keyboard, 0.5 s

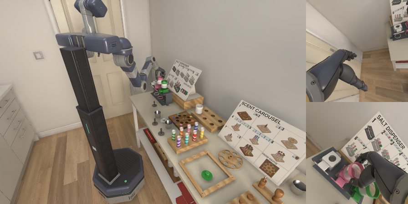R 47 577 1425, 0 100 -2, 79 1 61, 50, tips 14 14 124, 24 79 125, 6 79 126, -10 41 57, -21 40 52. L -494 338 1511, 0 100 0, -60 0 -80, 96, tips 15 12 123, 21 -106 124, 4 -106 125, -13 -107 122, -28 -104 102. Base. Camera 803, -2 51 86, 100 4 0

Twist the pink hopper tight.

R> d1 i1 e57 l1 x15 thumb 1 0 0 ring 0 3 -2 little -1 2 -1
